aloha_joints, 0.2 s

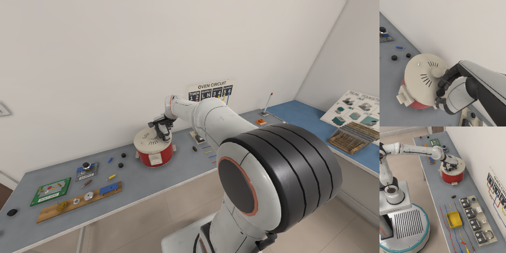R joints 0 -5 116 4 40 -34, 587 51 175, -1 -1 -100, 97 25 -1, 32, tips 21 40 176, 34 93 178, 9 94 178, -14 57 94, -30 56 85. Torso joints 384. Camera 21 123 682, 73 -30 -61, -38 -92 0
[-0.001, -0.087, 2.022, 0.067, 0.697, -0.591, 0.24, 0.021, 0.040, 0.176, 0.034, 0.093, 0.178, 0.009, 0.094, 0.178, -0.014, 0.057, 0.094, -0.030, 0.056, 0.085, 0.384]

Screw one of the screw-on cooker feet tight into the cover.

[0.063, -0.044, 1.977, 0.264, 0.816, -1.021, 0.24, 0.021, 0.039, 0.176, 0.034, 0.093, 0.178, 0.009, 0.094, 0.178, -0.014, 0.057, 0.094, -0.030, 0.056, 0.085, 0.384]
